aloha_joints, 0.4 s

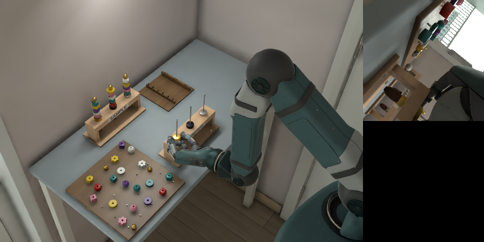R joints -18 45 139 -89 -86, 554 126 82, 94 -33 -11, 33 94 0, 13, tips 14 28 124, 16 67 125, 7 45 64. Torso joints 581. Base. Camera -91 673 1090, 51 -44 -74, -64 -76 2
[-0.313, 0.786, 2.429, -1.554, -1.505, 0.13, 0.014, 0.028, 0.124, 0.016, 0.067, 0.125, 0.007, 0.045, 0.064, 0.581, 0.000, 0.000, 0.000]

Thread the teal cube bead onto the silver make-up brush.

[-0.313, 0.786, 2.429, -1.555, -1.506, 0.18, 0.015, 0.024, 0.124, 0.015, 0.070, 0.125, 0.007, 0.044, 0.073, 0.581, 0.000, 0.000, 0.000]
